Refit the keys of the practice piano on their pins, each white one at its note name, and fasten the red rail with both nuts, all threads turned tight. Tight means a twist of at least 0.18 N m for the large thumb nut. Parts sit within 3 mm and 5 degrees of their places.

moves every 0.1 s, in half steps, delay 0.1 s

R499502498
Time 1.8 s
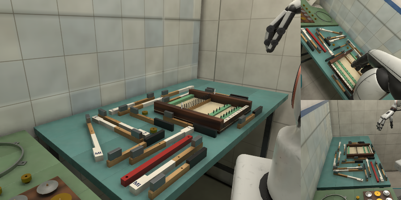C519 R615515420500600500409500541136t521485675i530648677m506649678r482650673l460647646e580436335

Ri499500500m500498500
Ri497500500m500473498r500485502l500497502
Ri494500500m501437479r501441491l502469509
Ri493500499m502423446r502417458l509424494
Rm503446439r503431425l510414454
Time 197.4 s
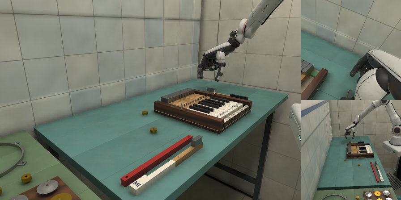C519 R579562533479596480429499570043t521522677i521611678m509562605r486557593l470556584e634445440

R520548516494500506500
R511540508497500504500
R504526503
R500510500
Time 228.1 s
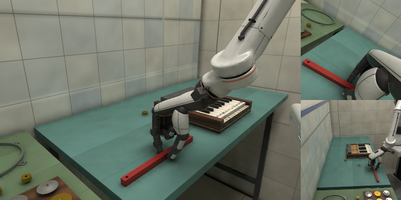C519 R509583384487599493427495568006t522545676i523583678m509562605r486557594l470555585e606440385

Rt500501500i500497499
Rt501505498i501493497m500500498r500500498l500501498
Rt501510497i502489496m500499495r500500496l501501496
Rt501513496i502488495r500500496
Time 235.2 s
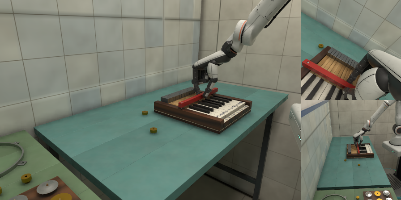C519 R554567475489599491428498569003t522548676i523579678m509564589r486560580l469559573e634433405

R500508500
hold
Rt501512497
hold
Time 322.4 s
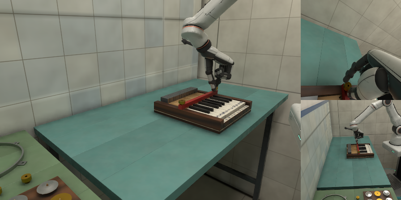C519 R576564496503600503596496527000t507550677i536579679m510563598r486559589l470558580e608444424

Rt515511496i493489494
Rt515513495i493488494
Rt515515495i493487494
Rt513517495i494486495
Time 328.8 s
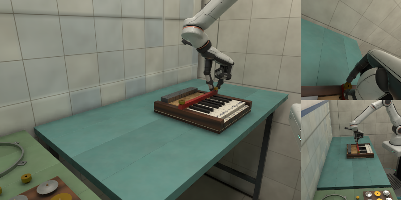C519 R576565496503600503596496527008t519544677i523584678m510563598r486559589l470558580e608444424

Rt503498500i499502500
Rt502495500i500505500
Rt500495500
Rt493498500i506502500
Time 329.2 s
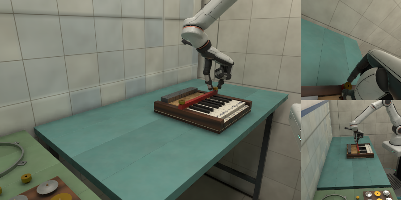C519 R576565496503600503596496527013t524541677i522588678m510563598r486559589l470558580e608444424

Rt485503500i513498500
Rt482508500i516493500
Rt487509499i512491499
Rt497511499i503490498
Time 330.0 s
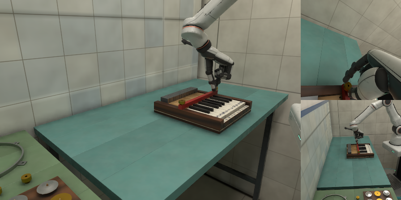C519 R576565496503600503596496527000t506551677i537578678m510563598r486559589l470558580e608444424

Rt514510498i494490495
Rt515510497i494490495
Rt516511496i493489494
Rt516513495i493488494
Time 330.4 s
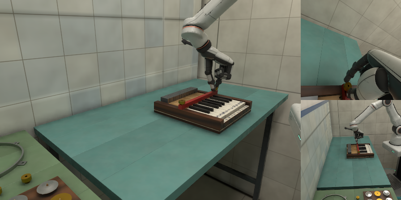C519 R576565496503600503596496527002t509548677i534581678m510563598r486559589l470558580e608444424

Rt515515495i493486494
Rt512517495i495485495
Rt509517495
Rt502499499i499501500
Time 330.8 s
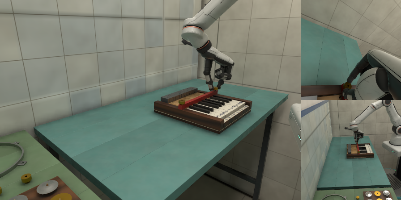C519 R576565496503600503596496527008t521544677i523584678m510563598r486559589l470558580e608444424

Rt501496500i500504500
Rt500496500i499505500
Rt495497500i503504500
Rt488501500i510500500
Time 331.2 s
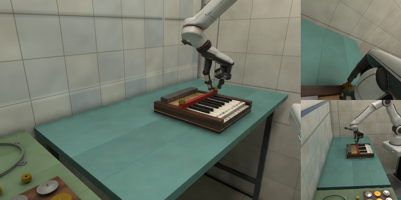C519 R576565496503600503596496527014t523541677i522588678m510563598r486559589l470558580e608444424

Rt483506500i516495500
Rt484509500i515492500
Rt493510499i507491499
Rt504512499i498488498
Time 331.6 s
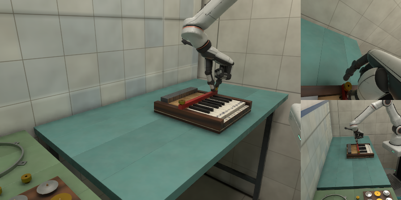C519 R576565496503600503596496527007t506545677i538584678m510563598r486559589l470558580e608444424

Rt511514498i493485496
Rt514509500i494489497
Rt513509499i494491496
Rt513509499i494491496
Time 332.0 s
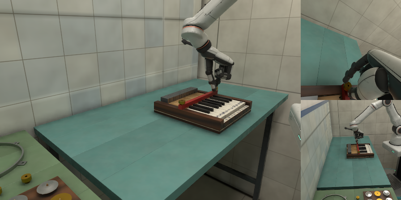C519 R576565496503600503596496527000t507551677i537577678m510563598r486559589l470558580e608444424

Rt514510497i494490495
Rt515511496i494489495
Rt515512496i493489495
Rt515513496i493488495
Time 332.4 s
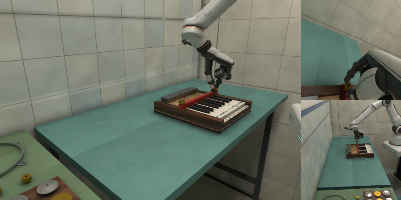C519 R576565496503600503596496527003t510548677i533581678m510563598r486559589l470558580e608444424

R500502500t514515495i494486494
Rt513517495i497485495
Rt506500500i497501500
Rt503498500i499503500
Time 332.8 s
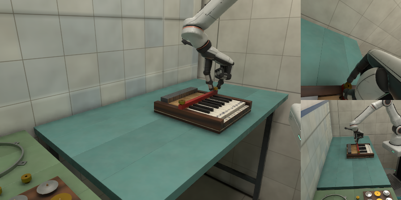C519 R576565496503600503596496527008t520544677i523584678m510563598r486559589l470558580e608444425

Rt502496499i499505499
Rt499497499i501503499
Rt491499500i507501500
Rt484503500i514497500
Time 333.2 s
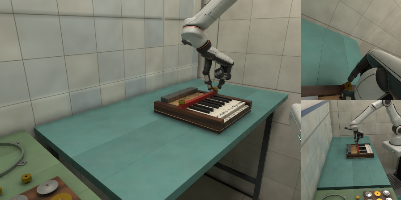C519 R576565496503600503596496527014t523540676i523589678m510563598r486559589l470558580e607444425

Rt482508500i516493500
Rt489509500i511491500
Rt500511500i502490499
Rt509514499i494486497
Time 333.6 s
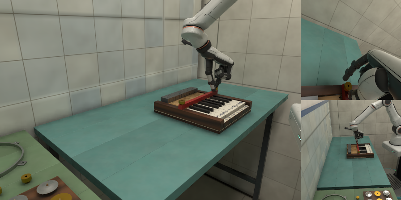C519 R576565496503600503596496527003t504548677i540581678m510563598r486559589l470558580e608444425

Rt512515498i492485495
Rt513510499i494490497
Rt514509498i495490496
Rt514510497i494490495
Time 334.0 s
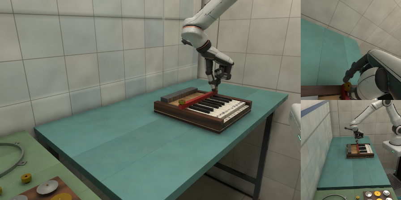C519 R576565496503600503596496527000t507551677i537578678m510563598r486559589l470558580e608444424

Rt515511497i493489495
Rt515512496i492489494
Rt515514495i493488494
Rt514516495i494486494
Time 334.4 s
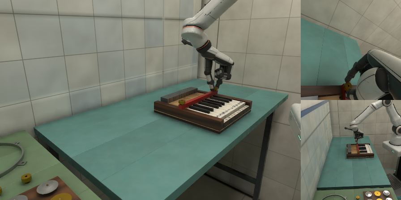C519 R576565496503600503596496527007t514545677i529583678m510563598r486559589l470558580e608444425

Rt512517495i497485495
hold
Rt502499499i499502500
Rt500496499i499505500
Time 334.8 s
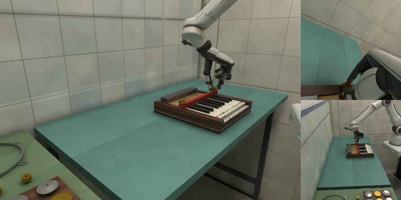C519 R576565495503600503596496527008t524545677i523585678m510563598r486559589l470558580e607444424

Rt499495500i499505500
Rt494497500i504503500
Rt487501500i512499500
Rt482507500i516494500
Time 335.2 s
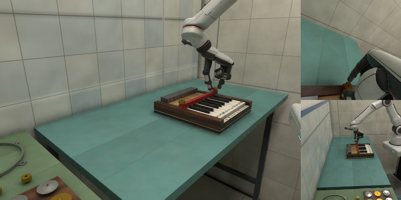C519 R576565496503600503596496527015t520540677i525589678m510563598r486559589l470558580e608444425

Rt485509500i514492500
Rt495510500i505490499
Rt506513499i497487497
Rt512515498i492485495
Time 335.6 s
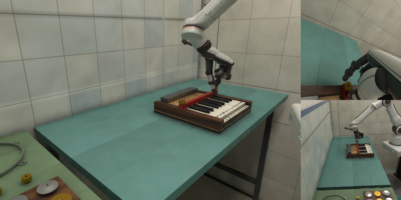C519 R576565496503600503596496527000t504550677i540579678m510563598r486559589l470558580e608444425

Rt514509499i494490497
hold
Rt514509498i495491496
Rt514510497i494490495
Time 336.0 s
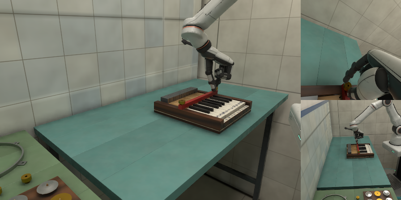C519 R576565496503600503596496527000t508550677i537578678m510563598r486559589l470558580e608444424

Rt514511496i492490494
Rt515512496i492489495
Rt515514496i493488495
Rt514516495i496486495
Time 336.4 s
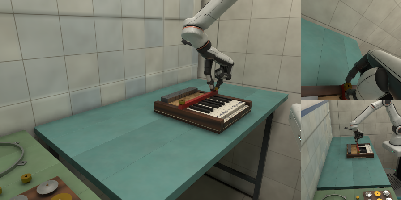C519 R576565496503600503596496527007t514545677i528583678m510563598r486559589l470558580e607445425

Ri498485495
Rt505500499i498501500
Rt503497499i499504500
Rt501496500i499505500
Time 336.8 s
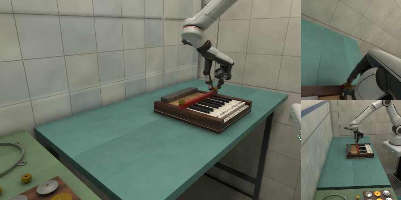C519 R576565496503600503596496527010t523543677i522586678m510563598r486559589l470558580e608444425

Rt497497500i502503500
Rt489499500i509500500
Rt483505500i515496500
Rt483509500i516492500
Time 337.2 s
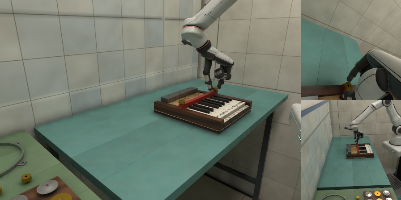C519 R576565496503600503596496527014t516540677i528589678m510563598r486559589l470558580e607444425

Rt491510500i509491499
Rt502511499i500489498
Rt510514498i493486496
Rt512515498i492486496
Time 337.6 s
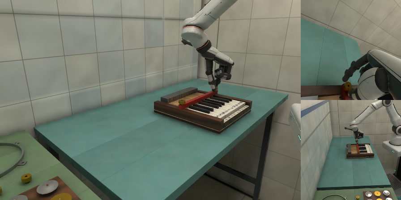C519 R576565496503600503596496527000t505551677i539577677m510563598r486559589l470558580e608444424

Rt513509499i494490496
Rt514509499i494490496
Rt515510497i494490495
Rt515511497i493489495
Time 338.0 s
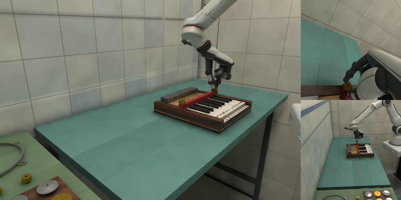C519 R576565496503600503596496527001t508549677i535579678m510563598r486559589l470558580e608444424

Rt515513496i493488495
Rt514515495i493487494
Rt513516494i494486494
Rt511517494
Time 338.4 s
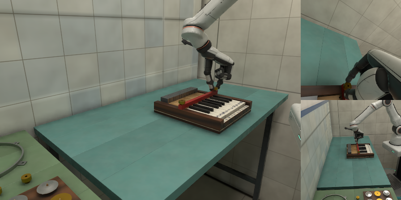C519 R576565496503600503596496527008t518545677i526584678m510563598r486559589l470558580e608444424

Ri500485495
Rt501498500i499503500
Rt500495500i499506500
Rt499496500i500505500
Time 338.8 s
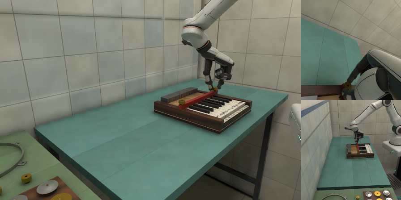C519 R576565496503600503596496527010t523543677i522586678m510563598r486559589l470558580e607444424

Rt493498500i506502500
Rt485503500i513498500
Rt482507500i516493500
Rt487509500i512492500
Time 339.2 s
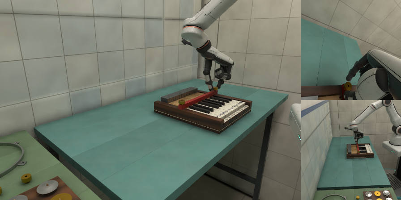C519 R576565496503600503596496527013t512542677i532588678m510563598r486559589l470558580e608444425

Rt497511499i503490499
Rt507513499i495487497
Rt512515498i492485495
Rt514509499i495490497
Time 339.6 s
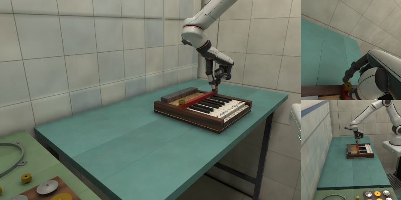C519 R576565496503600503596496527000t506551677i537577678m510563598r486559589l470558580e608444425

Ri495491497
Rt514509498i495491496
Rt514510497i493490495
R500504500t515511496i493489494
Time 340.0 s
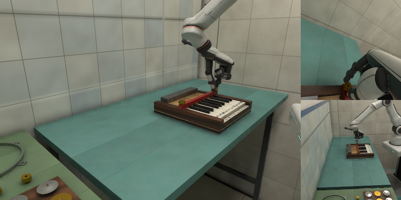C519 R576565496503600503596496527001t509549677i535579678m510563598r486559589l470558580e608444424

Rt515513496i493488495
Rt515514495i495487494
Rt514516495i496486495
hold
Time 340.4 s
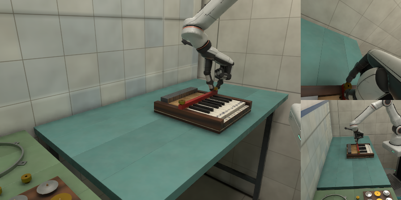C519 R576565496503600503596496527008t518545677i526584678m510563598r486559589l470558580e607445425

Rt504499500i497501500
Rt503496500i499504500
Rt501495500i499505500
Rt496497500i504503500
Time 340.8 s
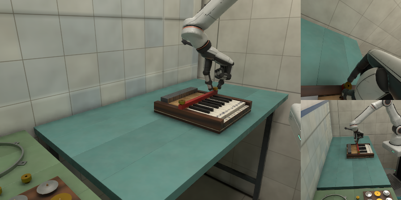C519 R576565496503600503596496527012t524542677i522587678m510563598r486559589l470558580e607445425

Rt488501500i511499500
Rt483506500i516494500
Rt484509500i514492500
Rt492510499i506491499
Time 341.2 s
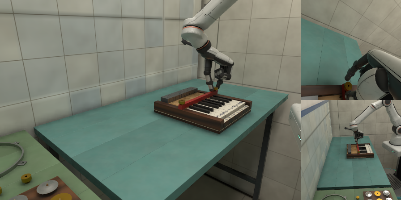C519 R576565496503600503596496527010t509543677i536586679m510563598r486559589l470558580e607445425

Rt503512499i498489498
Rt511514498i493485496
Rt514510499
Ri494490496
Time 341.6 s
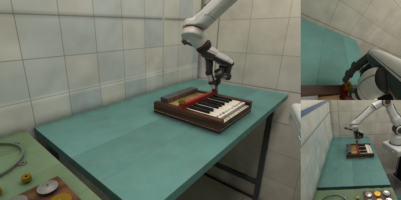C519 R576565496503600503596496527000t506551677i538577678m510563598r486559589l470558580e607445425

Rt514509498i494490495
Rt514510498i493490495
Rt515511497i493489495
Rt515513496i493488495
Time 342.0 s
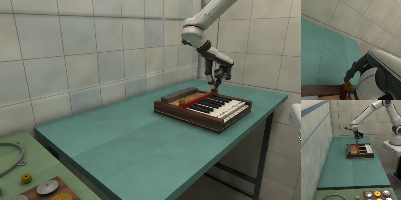C519 R576565496503600503596496527002t509549677i535580678m510563598r486559589l470558580e607445425

Rt515514495i493487494
Rt513516494i494485494
Rt510517494
Rt503500500i498501500
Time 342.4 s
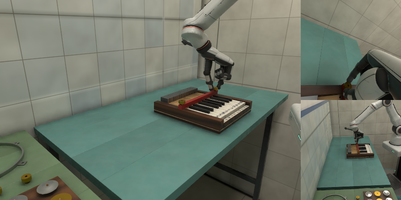C519 R576565496503600503596496527008t522545677i523584678m510563598r486559589l470558580e607445425

Rt501497500i500503500
Rt501495500i499505500
Rt499496500i501504500
Rt491499500i507501500
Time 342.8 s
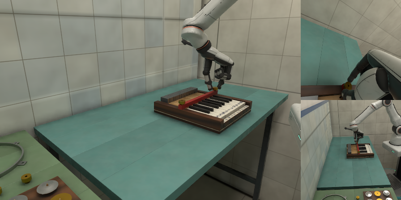C519 R576565496503600503596496527014t523541677i522588678m510563598r486559589l470558580e607445425

Rt484504500i514497500
Rt482509500i516492500
Rt489510499i511491499
Rt499511499i501490498
